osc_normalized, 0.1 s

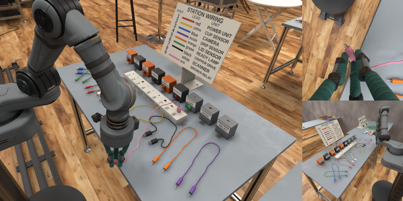R 334 -303 64, -9 8 -99, 46 89 3, 17. Base. Camera 178 -742 694, 45 64 -62, 82 -57 0

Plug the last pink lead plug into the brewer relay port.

[-0.048, -0.025, -0.007, 0.001, -0.002, 0.265, 1.00, 0.000, 0.000, 0.000]
